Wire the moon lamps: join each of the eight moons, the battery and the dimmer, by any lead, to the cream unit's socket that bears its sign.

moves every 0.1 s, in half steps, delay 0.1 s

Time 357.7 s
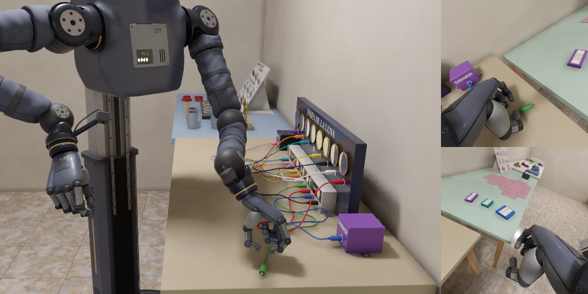C517 R431602466534594504509501400010t517529606i517565608m506543574r490540566l479539559e346515471 L526629472492594467403500524010t517471606i517435608m507456574r490460566l478461559e509580575

hold
hold
L496508493t500502500i500499500
L495518486501498501500e501488480
L495524483e506482475
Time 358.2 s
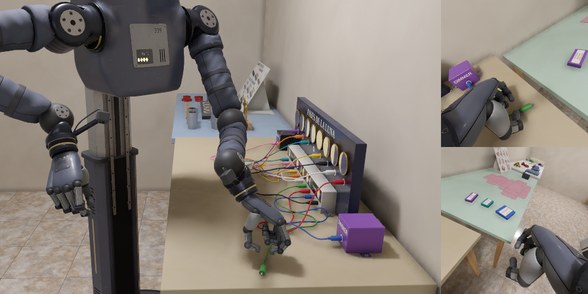C517 R431602466534594504509501400010t517529606i517565608m506543574r490540566l479539559e346515471 L526630471492594467403500524010t517471606i517435608m507456574r490460566l478461559e509579574

L498524483500498500500e506482475
L498524489500498500500e503486480
L499520493e502490484
L499514496e505492490
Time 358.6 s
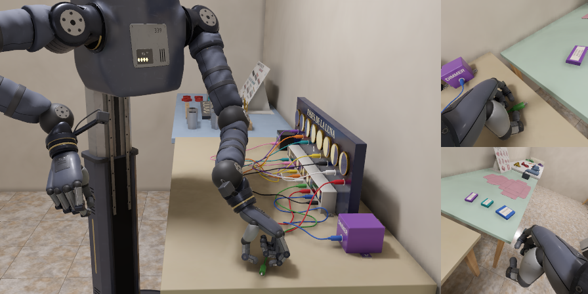C517 R431602466534594504509501400010t517529606i517565608m506543574r490540566l479539559e346515471 L525635468492594467403500522012t517472606i517434608m507456574r490460566l478461559e510576569

L499510499e506494495
Le503496497
hold
hold
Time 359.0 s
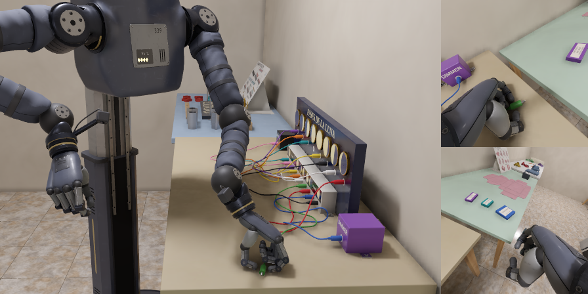C517 R431602466534594504509501400010t517529606i517565608m506543574r490540566l479539559e346515471 L524637467492594467403500522012t517472606i517434608m507456574r490460566l478461559e511574567

hold
Lt500495500i500505500
L501500499499500499500e510496499
Li501505500e514492498
L501498501t500498500i501505500
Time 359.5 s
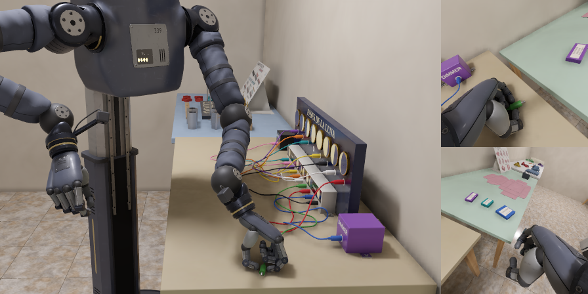C517 R431602466534594504509501400010t517529606i517565608m506543574r490540566l479539559e346515471 L525637467493594466403501522006t517468606i518438608m507456574r490460566l478461559e512574567

Li501505500
Lt500498500i500505500
L500500500t500499500i500501500e506494497
L500498500t501492495i501508495m500500499r500500499l501500499e511490495
